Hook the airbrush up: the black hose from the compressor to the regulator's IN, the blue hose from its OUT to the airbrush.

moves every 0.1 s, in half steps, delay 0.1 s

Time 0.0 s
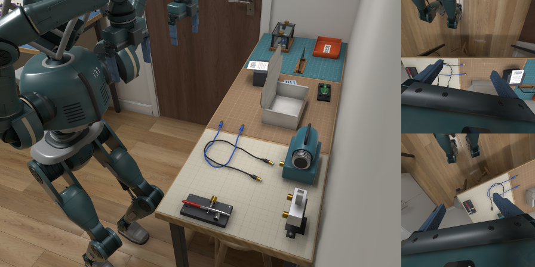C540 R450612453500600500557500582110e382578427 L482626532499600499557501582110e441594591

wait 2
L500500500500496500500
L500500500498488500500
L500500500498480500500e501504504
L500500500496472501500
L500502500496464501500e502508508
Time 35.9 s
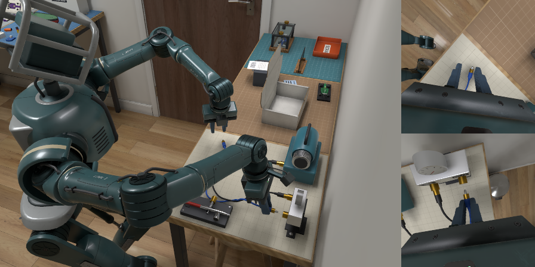C540 R539691396525596490463500407012e471623351 L508694485496596528599500514030e463626527

hold
R500500502
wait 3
R509504496497500495500
R517508492496500491500
R517506492
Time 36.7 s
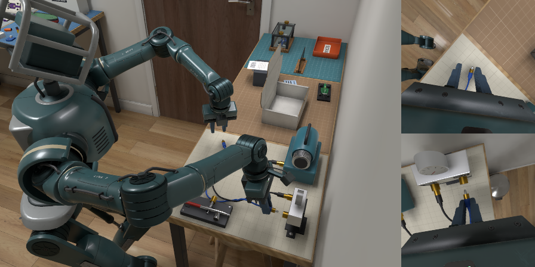C540 R540691396526596489463500407012e471623351 L508694485496596528599500514030e463626527

R515502493
R515498495500500498500
R519498494497500495500
R526498490496500493500
R532496487498500490500
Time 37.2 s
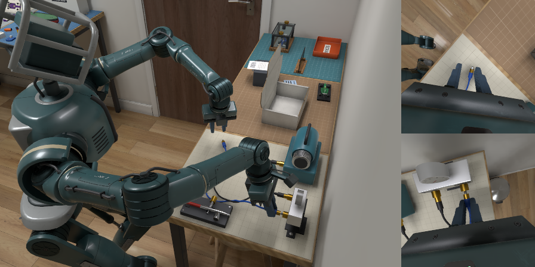C540 R543692394529595488463500407012e472624352 L508694485496596528599500514030e463626527

R540496485497500488500
R545496482497500486500
R541494483
hold
R536492486
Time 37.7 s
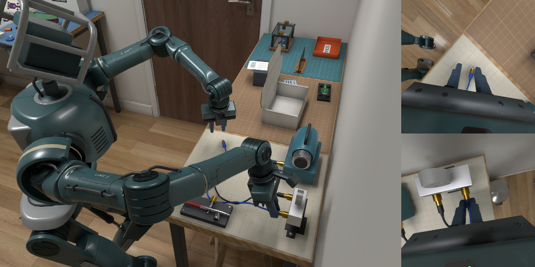C540 R544692394530595487463499407012e472624353 L507694485497596528599499514030e463626527

hold
R526494490500502492500
R515496495501500496500
R504498499502500500500
R497500503502500502500
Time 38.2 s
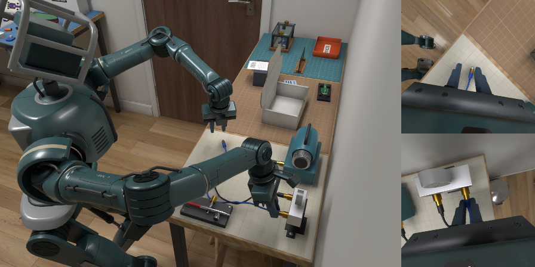C540 R544692394529595487463499407012e472624353 L508694485497596528599500514030e463626527

R495500503
R495500503502500502500
hold
hold
R498500500500500500500
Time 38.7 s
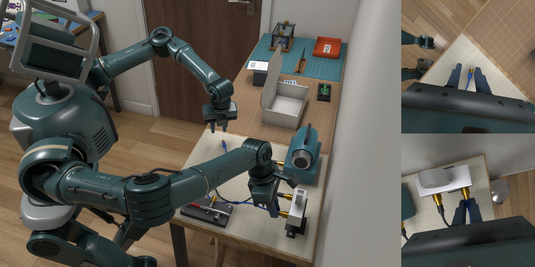C540 R544692394529595488463500407012e472624352 L508694485496596528599500514030e463626527

hold
hold
hold
R500500500
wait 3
R500500500500500500515
hold
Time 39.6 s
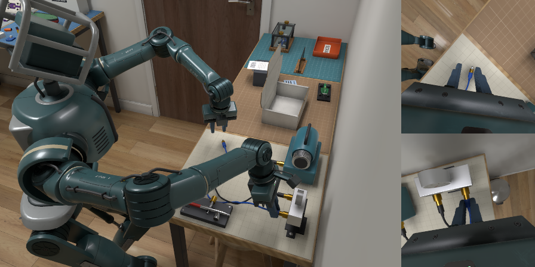C540 R544692394529595488463500407012e472624352 L508694485496596528599500514030e463626527

hold
hold
R498496500
R491480504500500502500
R477464509
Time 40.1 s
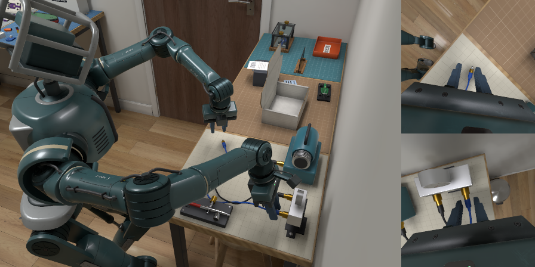C540 R544692394529595488463500407027e472624352 L508694485496596528599500514030e463626527

R456456516502500502497
R435460520504500501500
R413478523504500501500
R395498527506500501500
R389508528507500503500e466490465
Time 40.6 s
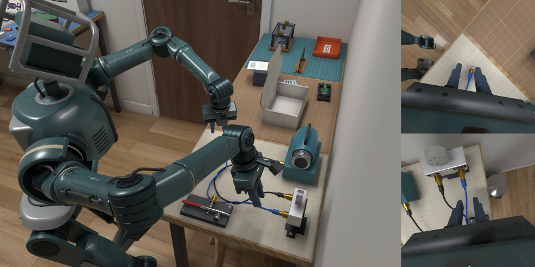C540 R530683398529595491463502407024e466619346 L508694485496596528599500514030e463626527

R388510529507500503500 L503502495
R388510531507500503500 L512514481
R393512527507500503500 L521530467500502500493
R413518523 L523544464498504500500
R436526518504500501500e495498497 L521552473
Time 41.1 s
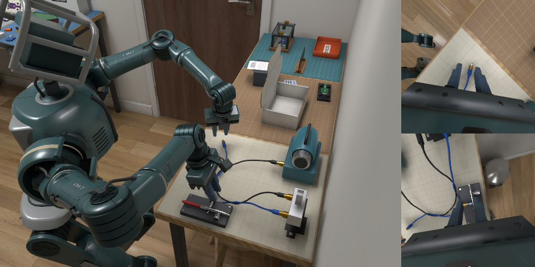C540 R501685405528596496463507407024e458618338 L511697481496596528599500514025e465628522

R468532511 L512548489
R493530504 L502536502
R500520500 L499520504
hold
hold
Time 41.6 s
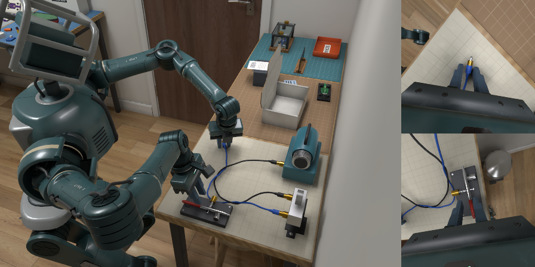C540 R493692407528596498463509407024e459619338 L513707478496596527599500512023e467634519

L500502500500500500477
hold
hold
hold
hold
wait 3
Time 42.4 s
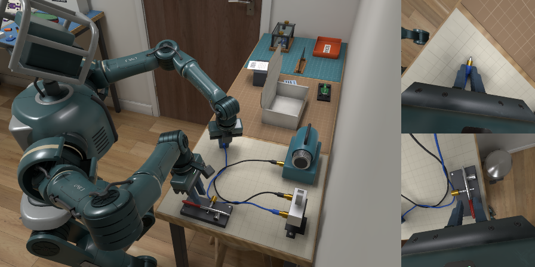C540 R493692407528596498463509407024e459619338 L513707478497596527599500512012e467634519

hold
hold
R502506500 L498486519500510500500
R504514499 L498468535500522500500
R504522499 L504452544498542500500
R503526497502500500500 L509446543498562500500
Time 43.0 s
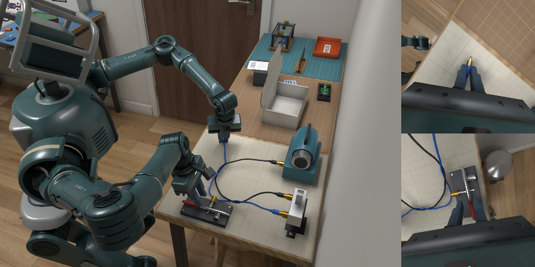C540 R493693407527596498463509407024e459620338 L513703483500596527600500501011e466632523

R505528497 L519450533500576500500
R505526497 L524460517502582500500
R506522499 L526466507502586500500
R506518499 L525468501500586500500
R504514499 L521470493500588500500
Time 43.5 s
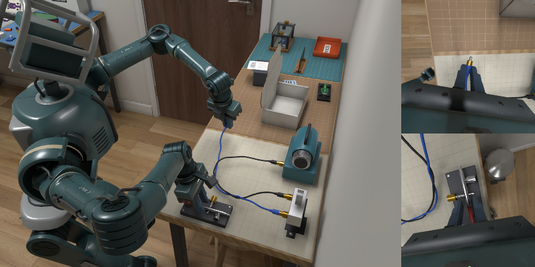C540 R495700407528596499463510408024e461623338 L518692489517596520575500434011e460626533

R502510500 L518474488500588500500
R502506500 L517478482500586500500e490498519
R500504500500500502477e502508498 L515482476500586500500
Re502510500 L512482473500588500500
R500500500500500500500 L510484471500588500500
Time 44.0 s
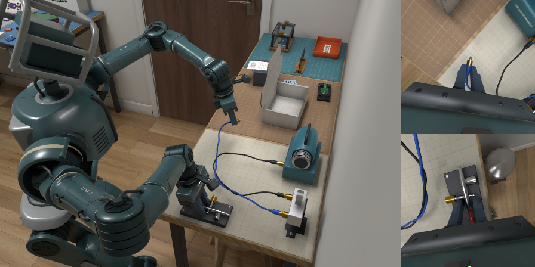C540 R495702407527596499463510408019e461625338 L523685484526596502505500400012e457626539

L504486464500588500500
L498494453500586500500
L491502441500586500500
L487506429500588498500
L480514416500588498500
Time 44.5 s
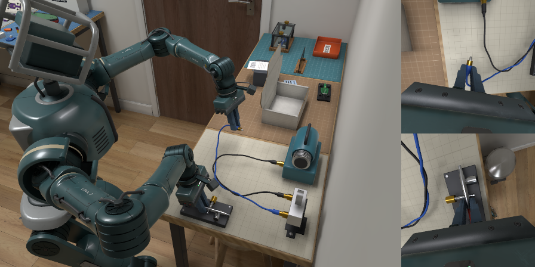C540 R495702407527596499463510408011e462625338 L523684472519596482432500427012e459631538

L474520408502588500500
L468522402502586500500
R500498500 L466524401500584500500
R500490500 L466526401500578500500
R500482500 L464528401500568500500
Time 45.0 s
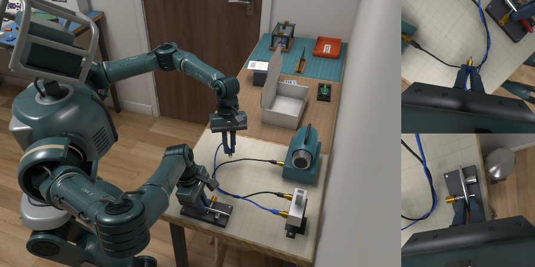C540 R495702407527596499463510408011e462625338 L515689447501597474400500497012e467638522

R500478500 L464526410500552500500
R500476500 L468524421500538500500
R500480502 L477518440498524498500
R500484500 L483514459498516498500
R500490500 L492508481500508500500
